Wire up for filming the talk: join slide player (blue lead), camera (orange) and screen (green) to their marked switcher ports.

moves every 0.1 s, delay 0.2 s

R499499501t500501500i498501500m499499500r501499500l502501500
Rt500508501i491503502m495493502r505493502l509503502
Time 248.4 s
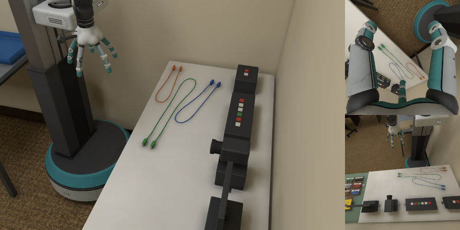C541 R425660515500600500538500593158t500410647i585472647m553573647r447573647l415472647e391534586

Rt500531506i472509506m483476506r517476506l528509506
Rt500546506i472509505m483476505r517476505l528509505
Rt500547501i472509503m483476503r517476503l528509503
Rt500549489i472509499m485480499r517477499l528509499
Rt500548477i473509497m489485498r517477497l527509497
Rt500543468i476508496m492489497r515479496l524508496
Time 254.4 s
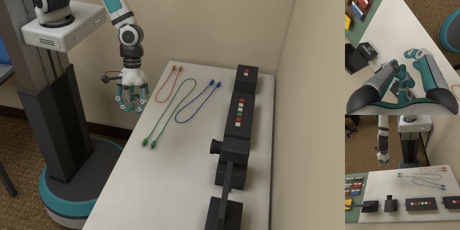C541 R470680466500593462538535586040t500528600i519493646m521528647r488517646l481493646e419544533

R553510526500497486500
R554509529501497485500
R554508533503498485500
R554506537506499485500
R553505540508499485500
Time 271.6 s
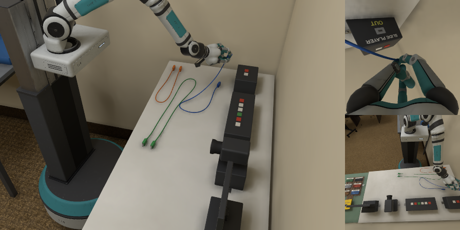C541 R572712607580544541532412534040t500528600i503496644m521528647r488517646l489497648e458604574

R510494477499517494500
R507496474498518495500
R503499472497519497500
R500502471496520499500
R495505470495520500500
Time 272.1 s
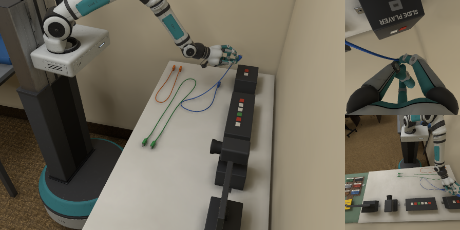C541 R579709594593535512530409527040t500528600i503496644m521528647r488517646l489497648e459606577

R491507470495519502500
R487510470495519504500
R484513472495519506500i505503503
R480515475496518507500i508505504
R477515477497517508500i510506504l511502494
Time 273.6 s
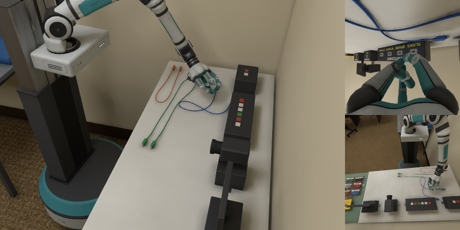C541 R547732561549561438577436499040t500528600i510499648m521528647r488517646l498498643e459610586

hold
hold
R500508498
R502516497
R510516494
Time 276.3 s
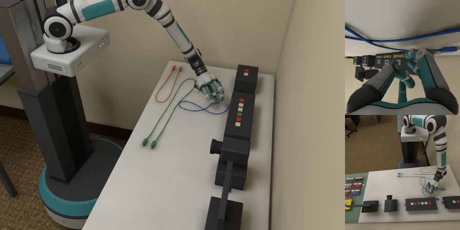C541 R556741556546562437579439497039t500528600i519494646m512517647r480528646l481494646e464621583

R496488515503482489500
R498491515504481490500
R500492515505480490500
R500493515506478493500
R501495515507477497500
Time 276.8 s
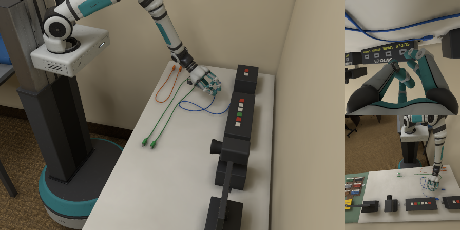C541 R554733564571555456566426515039t500528600i519494646m512517647r480528646l481494646e460610582

R501497515507477500500
R502498515507478501500
R502498515506478502500
R502498514505479503500
R503498513505480504500
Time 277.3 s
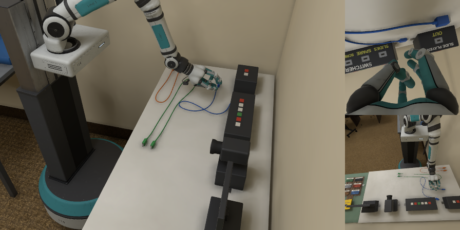C541 R555731574584554495553420529039t500528600i519494646m512517647r480528646l481494646e459605573

R504497513505480504500
R504497513504480504500
R503498512503481506500
R503498511501483507500
R503498511500484508500
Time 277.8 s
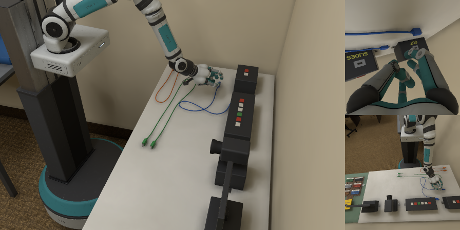C541 R557731583575558530546421540039t500528600i519494646m512517647r480528646l481494646e459605565

R503498512499484508500
R503498511497485509500
R503498511496486510500
R502499512495487510500
R502503511495487509500
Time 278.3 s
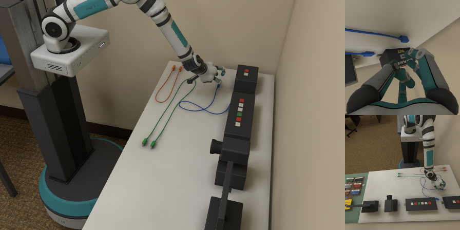C541 R558731590554569549543428554039t500528600i519494646m512517647r480528646l481494646e461608563

R502508511495488509500
R501513507495491507500
R499513503
R498509500
hold
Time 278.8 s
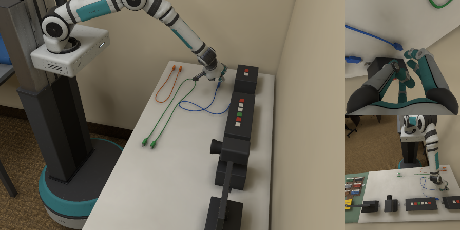C541 R560735596530581551540441570039t500528600i519494646m512517647r480528646l481494646e464616565

hold
hold
R499499499500499500500
R500501499500496500500
R502502499500492500500
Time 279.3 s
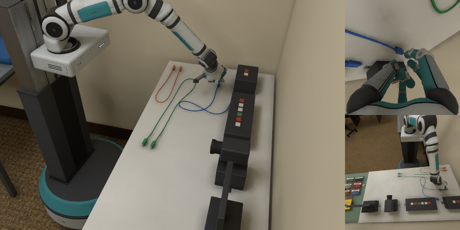C541 R559738596529581551540441570039t500528600i519494646m512517647r480528646l481494646e465618565

R505504499500487500500
R505507499500485500500
R502513498501490500500
R500517499501495499500
R499516500
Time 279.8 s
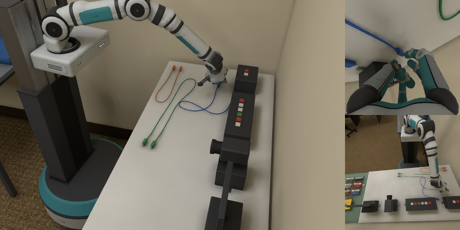C541 R561740596519581555527442576039t500528600i519494646m512517647r480528646l481494646e467627564

R499512500
R500506499
R501502499
R503499498
R505498497
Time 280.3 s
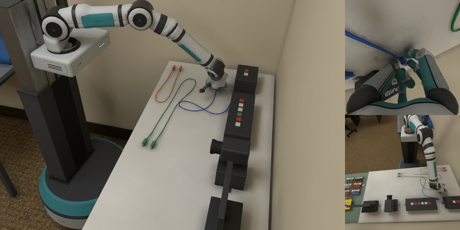C541 R562748596517581557523441577039t500528600i519494646m512517647r480528646l481494646e469636563

R503498498
hold
hold
R499488499
R499479499
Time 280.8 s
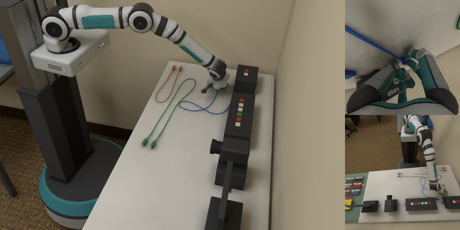C541 R564748595518581557524441577039t500528600i519494646m512517647r480528646l481494646e469638563

R501477499500502500500
R503482498500503500500
R503489499
R500496499
hold
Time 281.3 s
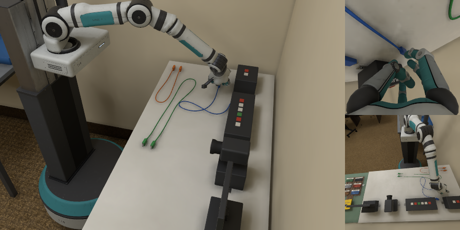C541 R565740594519581556525441576039t500528600i519494646m512517647r480528646l481494646e468632563

hold
Rm508511499r507491500
Rr508489500
Rm507509500r507490500
hold
hold
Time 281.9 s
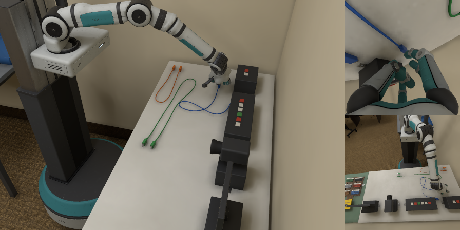C541 R565739594519581556526441576040t500528600i519494646m517523646r484522647l481494646e468631563

Rm501501500
hold
hold
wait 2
R497509500
R495519501
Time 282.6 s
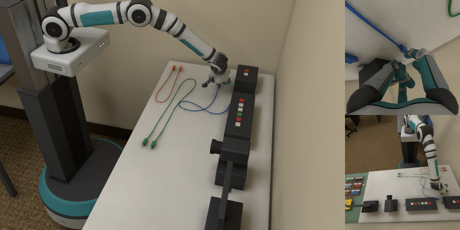C541 R565739594519581556526441576039t500528600i519494646m520528647r488517647l481494646e468631563

R496520501500499500500
R498513500
R497507499
R497502500
R495500501
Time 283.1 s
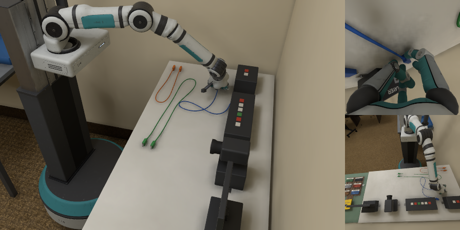C541 R564747595518581556525441577040t500528600i519494646m520528647r488517647l481494646e469637563

R493498501
hold
hold
hold
hold
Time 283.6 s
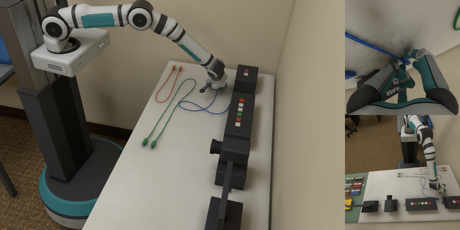C541 R562748595519581556525441577039t500528600i519494646m520528647r488517647l481494646e469636563

Ri490503500
hold
hold
hold
hold
hold
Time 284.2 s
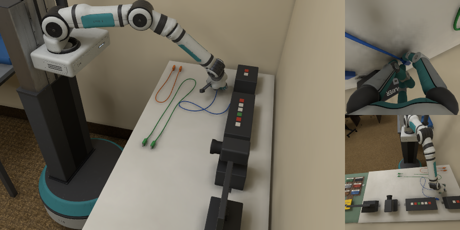C541 R562748595519581556525441577039t500528600i511497647m520528647r488517647l481494646e469636563

hold
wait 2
R496499501500495500500
R495499502500490500500
R495499501500489500500
R496500501500491500500
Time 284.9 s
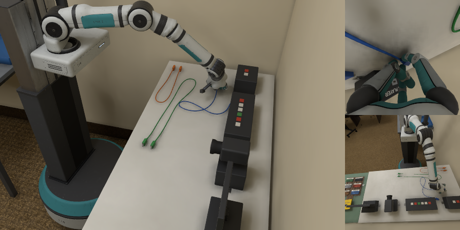C541 R562748595516581557521441578040t500528600i509497646m520528647r488516647l481494646e469636563

hold
R498499500
hold
hold
Ri496501499l506501501
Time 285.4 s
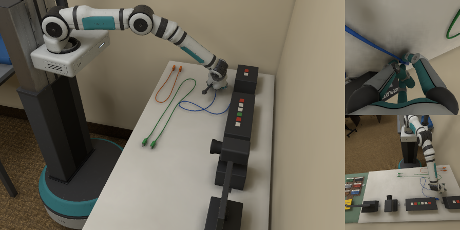C541 R561748596510581558513441580039t500528600i509497646m520528647r488516647l481494646e469641563

Rl512503499
Ri497501499l512503499
Rl512503498
Ri497501498l511503498
Ri493500496l513504496
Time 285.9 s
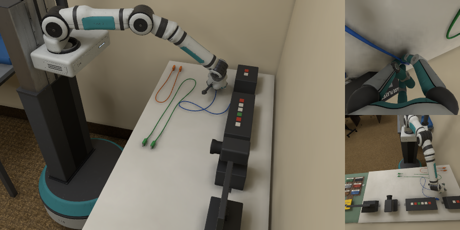C541 R561748596510581558513441580040t500528600i508498647m520528647r488517647l489496647e469641563

Ri489499494l516505492
Ri485499491l516505489
Ri481498488l511503492
Ri477497486l506500495
hold
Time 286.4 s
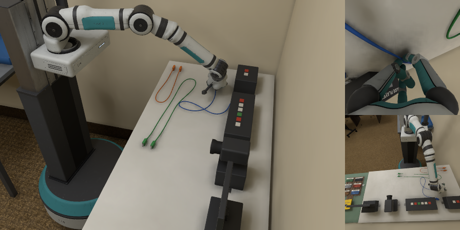C541 R561748596510581558513441580040t500528600i510499647m520528647r488517647l493498648e469641563

hold
hold
hold
R498492499
R498486499500501499500
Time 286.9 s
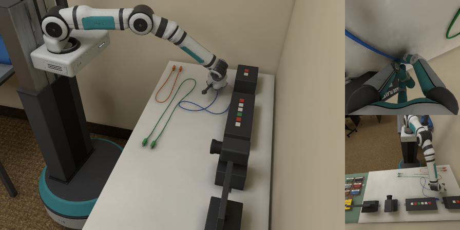C541 R561748596510581558513441580040t500528600i505496645m520528647r488517647l488497649e469641563

R497482497500504498500
R494483494500507498500
R494486494499507498500
R495492495499506498500
R497496498
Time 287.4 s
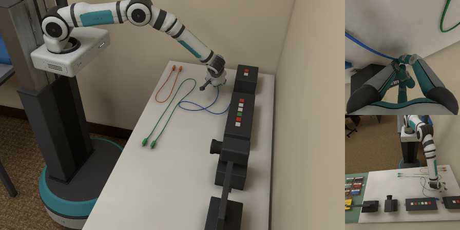C541 R559741594516581557517441579040t500528600i502495643m520528647r488517647l486496650e468631563

hold
hold
R499498499
R498498499500501499500
R497496496502505497500
R496493493504509495500
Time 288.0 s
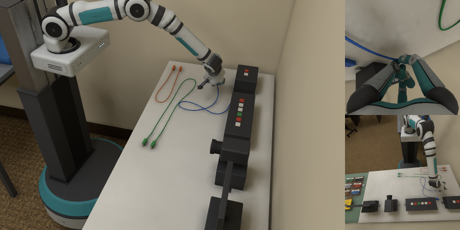C541 R559740594519581556520441578039t500528600i502495643m520528647r488517647l486496650e467625563

R494491489505513492500
R493490488505516491500
R492491488504517491500
R493492489503517491500
R494493489502517491500
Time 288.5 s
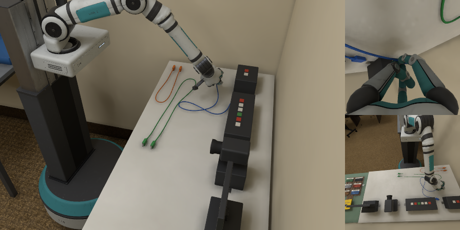C541 R557737590538574555527434570040t500528600i501495643m520528647r488517647l486497650e464616560

R494494489501516492500
R494495490499516493500
R495497491498517493500
R495498491497517494500
R495499490496517495500
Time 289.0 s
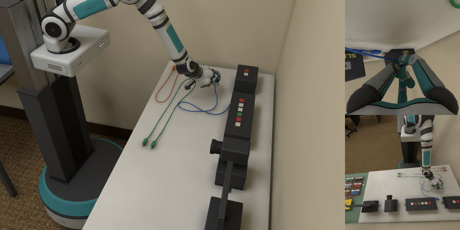C541 R555734583564565541536427558039t500528600i501495643m520528647r488517647l486497650e460607561

R496499490496517495500
R495499489496518495500
R495499489495519495500
R496499489494520495500
R495500489494521496500
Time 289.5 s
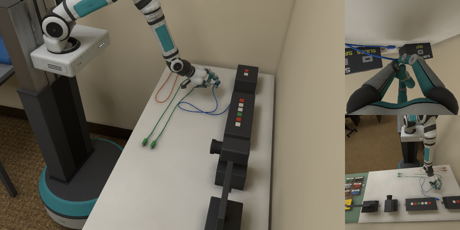C541 R553734578579560514547427550040t500528600i501495643m520528647r488517647l486497650e459604568

R495499489493522496500
R496500488492522497500
R496501488492523499500
R496502487492524501500
R497503487492523504500
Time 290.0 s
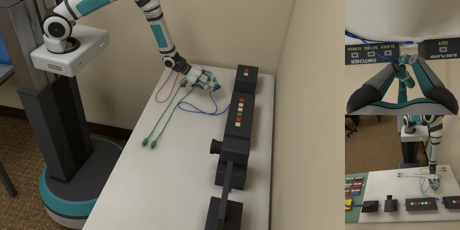C541 R551734571581553475559429539039t500528600i501495643m520528647r488516647l486497650e459607579

R498505487492523506500
R502507486493522507500
R507509486495521507500
R511509487497515506500
R514508490498507503500
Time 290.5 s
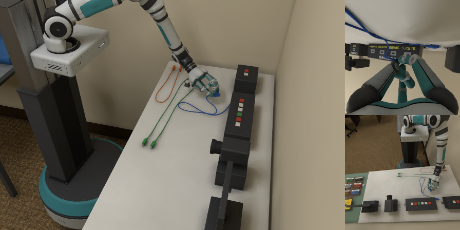C541 R550737562558552438577439520040t500528600i501495643m520528647r488516647l486497650e462617588

R515505492
R513504494
R508502497
hold
R499498499
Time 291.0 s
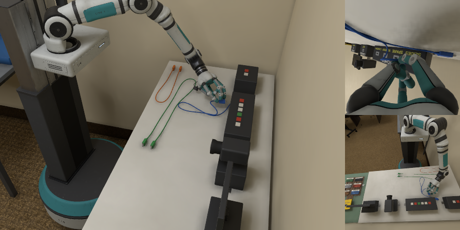C541 R557741557545553428582444511040t500528600i501495643m520528647r488516647l486497650e466629587

hold
hold
R495496504
R490492512501499500500
R484490523504496500500
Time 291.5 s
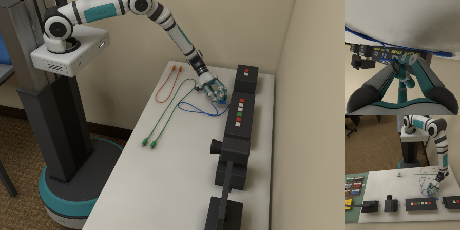C541 R558741557546553429582444511039t500528600i501495643m520528647r488516647l486497650e466630587

R479490533508492499500
R475492540512489500500
R473495544514488501500
R473497544514488502500
R474498544514488502500
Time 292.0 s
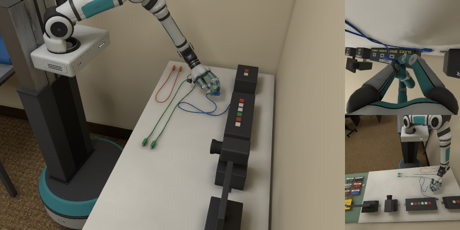C541 R550738572553560440580442514040t500528600i501495643m520528647r488516647l486497650e461616592

R474499544514487502500
R474501544514488503500
R476504540512489504500
R480507535511490504500
R485511526509493503500
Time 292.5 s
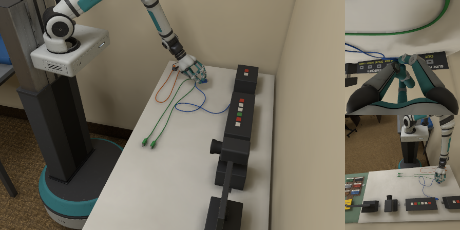C541 R536738597561574471579441517039t500528600i501495643m520528647r488516647l486497650e452602596

R490513516505495502500
R494514508503497501500
R498512502
R499506500
R499502499
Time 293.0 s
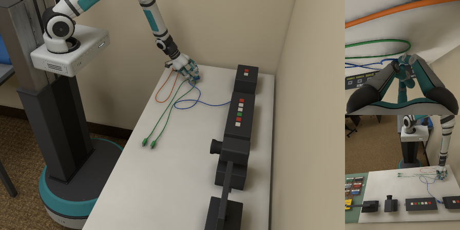C541 R529745610560579488580443519040t500528600i501495643m520528647r488516647l486497650e451603599

R499499499
hold
Ri503499503r497504500l505500497
Ri511496501r492511500l488496501
Ri511496501r492511500
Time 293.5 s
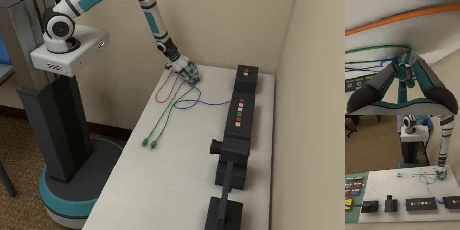C541 R529747610560579489580442519039t500528600i501495643m520528647r488516647l486497650e452604599

Ri511496501l488496500
Ri512496500l498499500
Ri512498502l502501500
Ri508500502l503500499
Ri505502502l502500498
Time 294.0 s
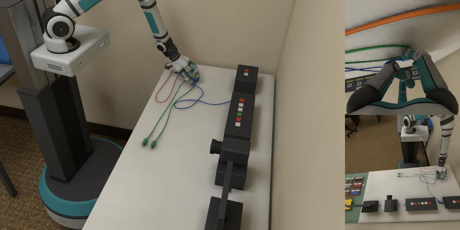C541 R529747610560579489580442519049t500528600i514490644m520528647r480528647l474493650e452604599

Ri502502501l501499497
hold
Ri501501500l499499499
hold
hold
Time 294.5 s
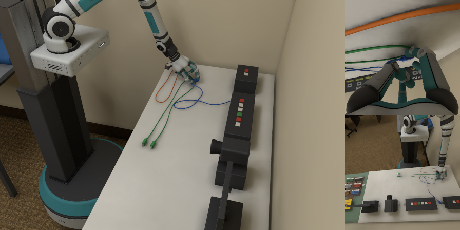C541 R529747610560579489580442519049t500528600i523492646m520528647r480528647l478493647e452604599

hold
R499499499501495500500
R500499497503490501500
R500499496504487502500
R499499496504486503500
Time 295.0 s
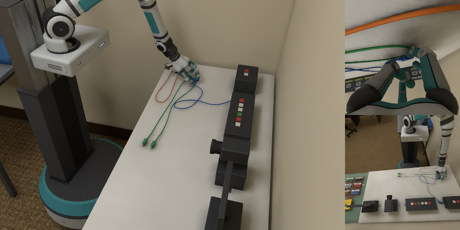C541 R529747610560579491579442521049t500528600i523492646m520528647r480528647l477492647e452604599

R499499497504487503500
R500499498504488503500
R500499498503488503500
R500499498503488502500
R500499498503489502500
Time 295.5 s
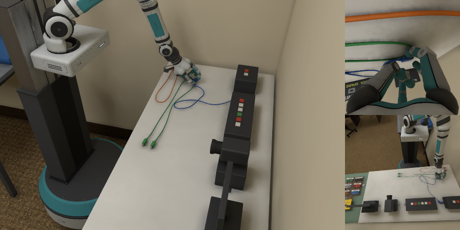C541 R529747609556582510575444535049t500528600i523492646m520528647r480528647l477492647e454602590

R500499498502490503500
R500499498502490503500
R499500498502490503500
R500500498502490503500
R500499499502490502500
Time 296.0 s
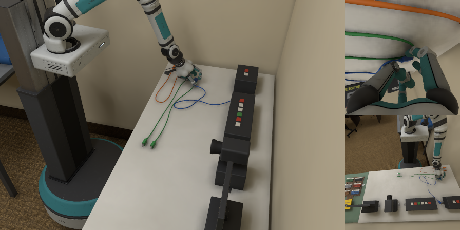C541 R530747609548584525570446547049t500528600i523492646m520528647r480528647l477492647e456602584

R499499498502491502500
R499499499501493502500
R498500499
hold
hold
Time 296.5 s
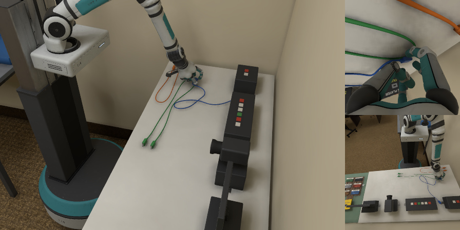C541 R530747608539585534564448557049t500528600i523492646m520528647r480528647l477492647e458604579

R499499498501496500500
R500499497501492500500
R500499497500490499500
R499499498500490499500
R499499498501491500500
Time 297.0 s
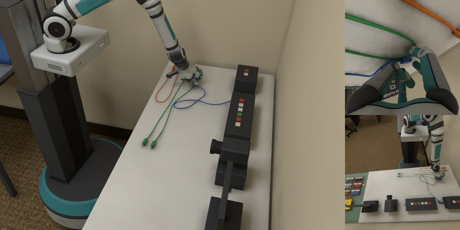C541 R530748608537585537560448560049t500528600i523492646m520528647r480528647l477492647e458605578

R499498498501493500500
hold
R499499499
hold
hold
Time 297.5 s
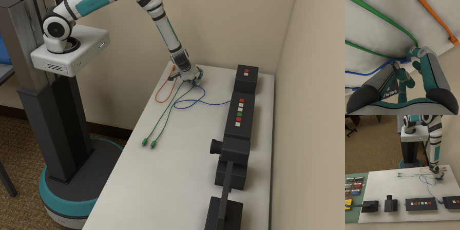C541 R530747607532585543551447568049t500528600i523492646m520528647r480528647l477492647e459606575

Ri490504500l510503500
Ri489504500l511504500
Ri489504500l511504500
Ri489504499l511504498
hold
Ri494502498
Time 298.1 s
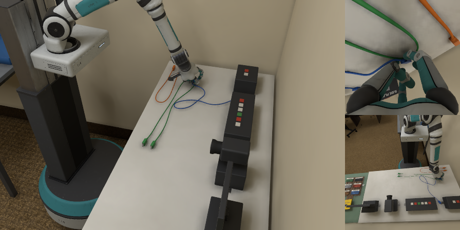C541 R530748607532585543551447568049t500528600i514496647m520528647r480528647l486495648e459606575

Ri493501497l506501497
Ri490501495l510502495
Ri487501493l513502492
Ri485501491l515502490
Ri483501489l518502488
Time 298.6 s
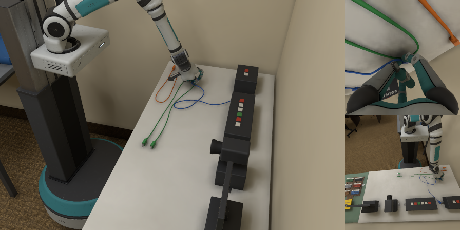C541 R530748607532585543551447568049t500528600i509498647m520528647r480528647l491498647e459606575

Ri481501487l520502486
R498497500
R498489500
R497481500501502499500
R494480503502507497500
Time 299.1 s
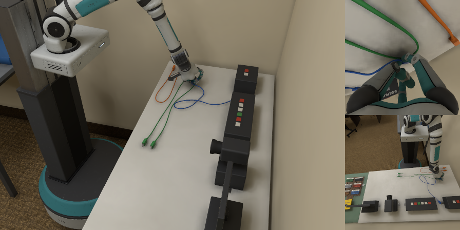C541 R530747607532585543551447568049t500528600i508498646m520528647r480528647l491498646e459606575

R490484506503511496500
R488485508503512496500
R491487507503513496500
R495490506502514495500
R497493505502515495500
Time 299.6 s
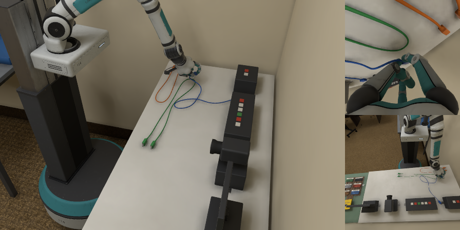C541 R527739610542581541557442558049t500528600i508498646m520528647r480528647l491498646e454597577

R498493505502515496500
R503495504501517496500
R509497504500518496500
R513499504500518497500
R514499503499519497500
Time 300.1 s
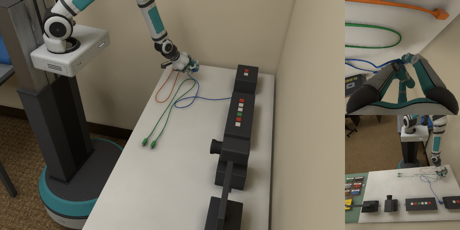C541 R527735612558576529566435539049t500528600i508498646m520528647r480528647l491498646e450594584

R514499503499519497500
R514498503499518497500
R517499502499518497500
R521501501499518498500
R524502500498517500500
